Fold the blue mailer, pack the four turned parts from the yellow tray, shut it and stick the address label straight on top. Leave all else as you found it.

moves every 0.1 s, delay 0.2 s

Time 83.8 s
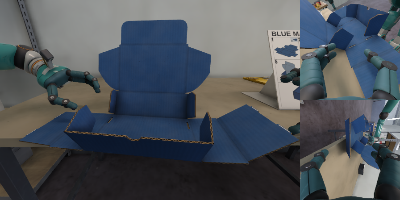C522 R575527306409540503460409502109t500436646i512563647m488562647e634489231 L451530334585543470453537420070t500544646i512458647m488457647e389496278 E500522

L497487490527513501500
L497487490527513501500e483489487
L499487490527513501500
L501487489526513502500
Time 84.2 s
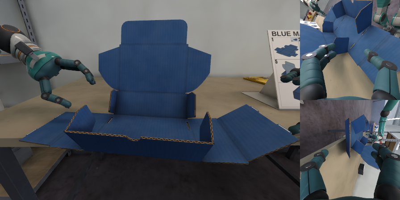C522 R575527306409540503460409502109t500436646i512563647m488562647e634489231 L450524330580555476441565451070t500544646i512458647m488457647e381493273 E500522

L505485489526513505500
L509484489525513508500
L521481489520511514500
L535480491513507521500
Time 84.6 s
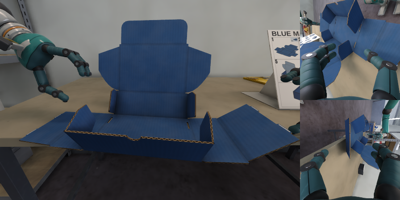C522 R575527307409540503460409502109t500436646i512563647m488562647e634489231 L451519325573567485432573492070t500544646i512458647m488457647e375489267 E500522

L545486493510502525500
L549495494509499527500e538478544
L549506494511498527500
L546515495514497526500
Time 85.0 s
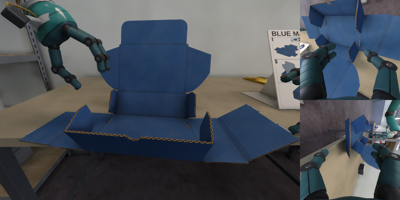C522 R575527307409540503460409502109t500436646i512563647m488562647e634489231 L466513321547588496413547512070t500544646i512458647m488457647e379480275 E500522

L538518496514497522500
L529515497512498516500
L517509499508499509500
L507504499
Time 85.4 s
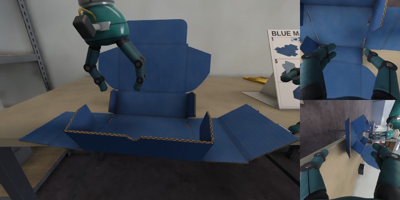C522 R575527307409540503460409502109t500436646i512563647m488562647e634489231 L483519319513598515402510514070t500544646i512458647m488457647e401475292 E500522

hold
L499500500500500500500
Rt500498500i500502500m500502500
Rt500495500i500505500m500506500 L502512502
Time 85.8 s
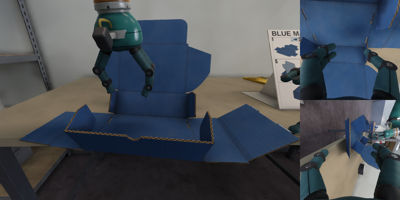C522 R575527307409540503460409502109t500436646i512563647m488562647e634489231 L486521318507598520401505514070t500544646i512458647m488457647e408475296 E500522

L505528504
L506539505
L505540504
L502534502
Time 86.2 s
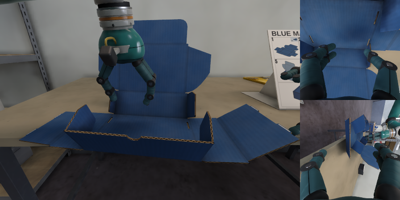C522 R575527307409541503460409502119t500431645i512567647m488568647e634489231 L487529319507598520401504514070t500544646i512458647m488457647e409479296 E500522

L501524501
L500516500500501500500
L500512500
R492500503 L500508501500498500500
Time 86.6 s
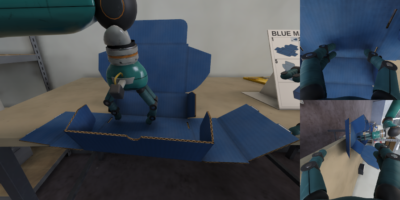C522 R575527307409540503460409502120t500431645i512568647m488568647e634489231 L488542320507598520401504514070t500544646i512458647m488457647e410486294 E500522

R480501507500501500500 L500506502500495500500
R472502510 L500506503500494500500
R471502511500501500500 L500505503500494501500i500498501
R471501511500501500500e495506512 L501505504500494501500
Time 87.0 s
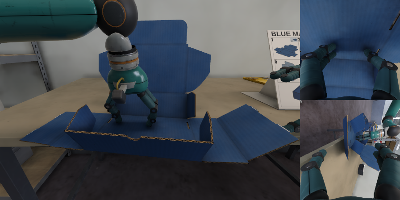C521 R569527309409540504460409502120t500431645i512568647m488568647e633490233 L489543321507598520401505511070t500545645i512458646m488457647e411488294 E500522

R472500511500502500500e495504512 L501505504500493500500
R472501507e495506510 L500507504
R473502503501500500500e495507509 L499510502t500498500i500497501
R474500501501499500500 L499511501
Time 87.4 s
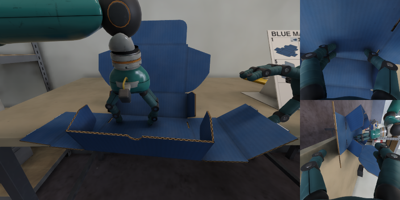C521 R557527313409540505460409503120t500431645i512568647m488568647e631494238 L489543322505598521400505503071t500545645i512458646m488457647e412488295 E500522

R475497501500498500500 L499511502500499501500
R478492501 Li500497502
R480486501500498500500 Lt500497501
R480484501500498500500 Li500496503
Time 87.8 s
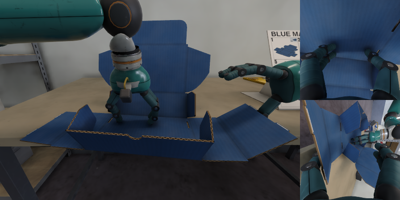C521 R545527313409541503459409501120t500431645i512568647m488568647e629496242 L489543322505598521400505502071t500546645i512458646m488457647e413489295 E500522

R478486501500498500500 Lt500496501
R475489501500499498500 Li500495502
R473492501500499497500e495494516 Lt500495500
R472495501500500496500t500504502e494493517
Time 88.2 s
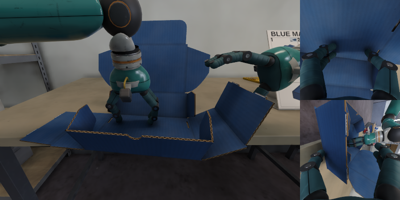C521 R537520313409542501458409500123t500428644i512568647m488568647e627495247 L489543322505598521400505503071t500546646i512459646m488457647e412489295 E500522

R473497501500500495500t500505502e492494518 Lt500495500i500494502
R476499501500500494500
R480501502500500495500t500505502 Lt500495500
R487501501500500497500t500504501
